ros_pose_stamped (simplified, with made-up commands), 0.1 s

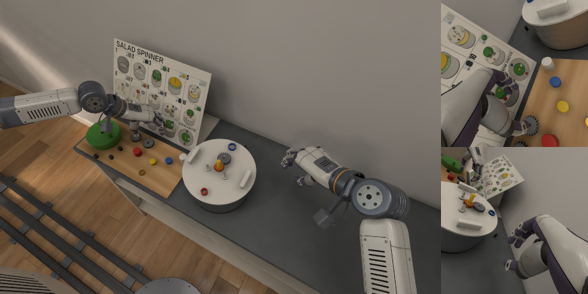R 580 -207 198, 17 30 -94, 47 81 35, 27, tips 15 26 124, 24 68 126, 6 68 125, -9 40 66, -21 39 60. L 548 278 98, -1 0 -100, -75 66 0, 61, tips 15 -9 125, 24 -85 126, 6 -84 126, -10 -40 66, -21 -39 59. Base. Camera 241 -194 753, 47 29 -83, 49 -87 -2
right_pose: {position: {x: 0.5797, y: -0.2072, z: 0.1978}, orientation: {x: 0.256, y: 0.950, z: 0.170, w: 0.045}}
right_gripper: {position: 0.0266}
right_thumb: {thumb_x: 0.0147, thumb_y: 0.0260, thumb_z: 0.1244}
right_index: {index_x: 0.0239, index_y: 0.0677, index_z: 0.1255}
right_middle: {middle_x: 0.0063, middle_y: 0.0675, middle_z: 0.1253}
right_ring: {ring_x: -0.0095, ring_y: 0.0401, ring_z: 0.0656}
right_little: {little_x: -0.0212, little_y: 0.0388, little_z: 0.0596}
left_pose: {position: {x: 0.5480, y: 0.2785, z: 0.0975}, orientation: {x: 0.411, y: -0.912, z: 0.001, w: 0.003}}
left_gripper: {position: 0.0605}
left_thumb: {thumb_x: 0.0148, thumb_y: -0.0090, thumb_z: 0.1246}
left_index: {index_x: 0.0242, index_y: -0.0848, index_z: 0.1260}
left_middle: {middle_x: 0.0058, middle_y: -0.0843, middle_z: 0.1255}
left_ring: {ring_x: -0.0097, ring_y: -0.0398, ring_z: 0.0658}
left_little: {little_x: -0.0212, little_y: -0.0389, little_z: 0.0593}
base: {forward: 0.0000, left: 0.0000, turn_left: 0.000}

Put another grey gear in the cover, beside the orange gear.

right_pose: {position: {x: 0.5798, y: -0.2072, z: 0.1978}, orientation: {x: 0.256, y: 0.951, z: 0.169, w: 0.045}}
right_gripper: {position: 0.0263}
right_thumb: {thumb_x: 0.0149, thumb_y: 0.0254, thumb_z: 0.1244}
right_index: {index_x: 0.0239, index_y: 0.0679, index_z: 0.1256}
right_middle: {middle_x: 0.0063, middle_y: 0.0679, middle_z: 0.1256}
right_ring: {ring_x: -0.0095, ring_y: 0.0402, ring_z: 0.0657}
right_little: {little_x: -0.0210, little_y: 0.0388, little_z: 0.0596}
left_pose: {position: {x: 0.5461, y: 0.3165, z: 0.0695}, orientation: {x: 0.422, y: -0.906, z: 0.001, w: 0.001}}
left_index: {index_x: 0.0241, index_y: -0.0850, index_z: 0.1259}
left_middle: {middle_x: 0.0058, middle_y: -0.0844, middle_z: 0.1255}
left_ring: {ring_x: -0.0098, ring_y: -0.0397, ring_z: 0.0658}
left_little: {little_x: -0.0209, little_y: -0.0389, little_z: 0.0593}
base: {forward: 0.0000, left: -0.0001, turn_left: 0.000}
